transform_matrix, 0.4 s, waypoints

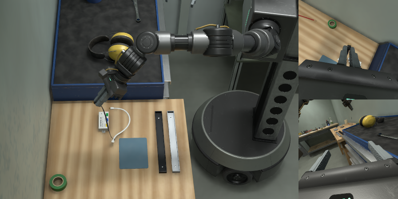R 432 -71 130, 18 98 -7, 98 -18 -3, 110. L 661 651 244, 53 32 -79, 48 -88 -4, 9. Camera 382 1719 1634, 6 -62 -78, -99 -13 3
right matrix: 0.047 0.982 0.182 0.432 0.062 -0.185 0.981 -0.071 0.997 -0.035 -0.070 0.130; gripper: 0.110
left matrix: 0.702 0.476 0.530 0.661 0.355 -0.879 0.319 0.651 0.618 -0.036 -0.786 0.244; gripper: 0.009

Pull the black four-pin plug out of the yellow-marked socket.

left matrix: 0.637 0.538 0.552 0.657 0.405 -0.843 0.354 0.658 0.656 -0.002 -0.755 0.277; gripper: 0.000
